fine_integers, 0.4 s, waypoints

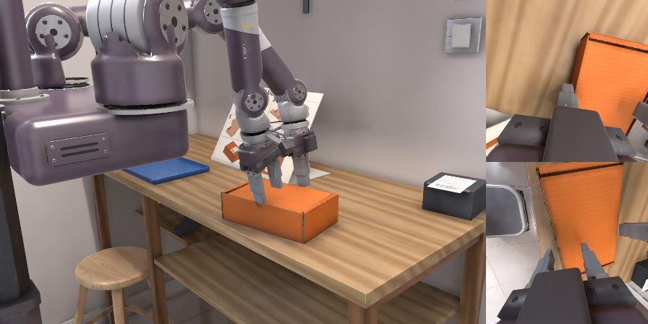R 417 -32 102, 26 6 -96, 94 20 27, 54. L 566 2 80, 4 -17 -98, -98 -21 -1, 0. Base. Camera -207 -747 428, 59 76 -26, 78 -62 -3
41654,-3218,10159,18655,22995,3201,5421,56610,239,8025,23585,-19012,2102,0,0,0,0

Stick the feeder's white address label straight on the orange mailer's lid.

43191,-5253,12792,18389,22493,3833,3621,56312,1245,10820,23741,-18965,1803,1900,4,-6,0
